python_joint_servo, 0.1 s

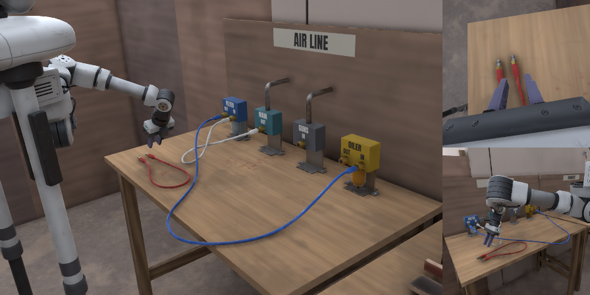R joints -54 107 111 109 104 86 -134, 736 143 76, 11 50 -86, 98 -21 1, 31. Torso joints 687. Camera -365 -1060 680, 73 58 -37, 60 -80 -8
arm.servo_j([-0.940, 1.870, 1.933, 1.906, 1.811, 1.495, -2.340])
arm.gripper.move(0.031)
torso.move(0.687)

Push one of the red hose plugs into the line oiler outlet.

arm.servo_j([-0.945, 1.848, 1.960, 1.895, 1.840, 1.474, -2.339])
